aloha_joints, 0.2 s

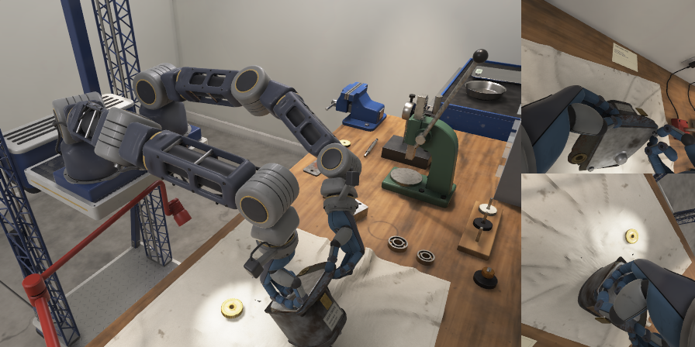R joints 24 73 55 32 134 -79 8, 912 -262 149, 70 1 -71, -70 16 -69, 1, tips 15 29 90, 17 48 92, 6 36 57, -8 34 51. L joints 4 77 51 42 -8 37 60, 926 -160 155, -6 -96 -28, -74 -15 66, 0, tips 14 -34 104, 18 -46 105, 5 -46 105, -9 -46 102. Torso joints 626. Camera 1123 -674 704, -48 70 -54, 83 56 -1
[0.071, 1.341, 0.886, 0.736, -0.137, 0.640, 1.040, 0.00, 0.014, -0.034, 0.104, 0.018, -0.046, 0.105, 0.005, -0.046, 0.105, -0.009, -0.046, 0.102, 0.418, 1.274, 0.961, 0.563, 2.337, -1.382, 0.139, 0.01, 0.015, 0.029, 0.090, 0.017, 0.048, 0.092, 0.006, 0.036, 0.057, -0.008, 0.034, 0.051, 0.626]

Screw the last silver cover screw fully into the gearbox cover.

[0.063, 1.347, 0.880, 0.731, -0.140, 0.643, 1.044, 0.00, 0.019, -0.073, 0.078, 0.016, -0.026, 0.095, 0.004, -0.034, 0.099, -0.009, -0.041, 0.100, 0.419, 1.270, 0.958, 0.575, 2.331, -1.374, 0.138, 0.08, 0.015, 0.025, 0.090, 0.016, 0.052, 0.092, 0.006, 0.036, 0.058, -0.008, 0.034, 0.052, 0.625]
